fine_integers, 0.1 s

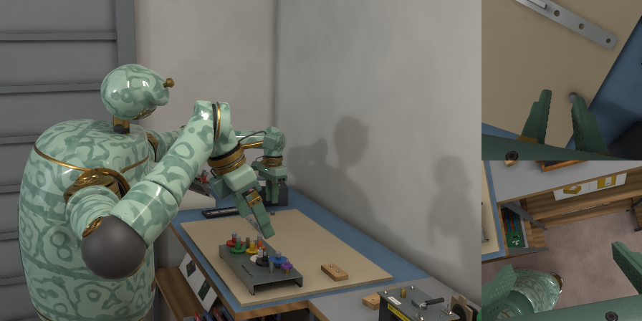R 399 -293 316, 39 14 -91, 34 -94 0, 110. L 488 567 82, 0 0 -100, -50 86 0, 25. Base. Camera 363 -1293 680, 1 97 -24, 100 -1 0
39882,-29257,31590,-29586,-5200,-6379,11000,48806,56731,8248,8176,-30315,65,2478,0,0,0

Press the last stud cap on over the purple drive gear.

39895,-29280,31571,-29590,-5200,-6370,11000,49010,58809,6680,8208,-30379,-8,2478,-2,1,-1
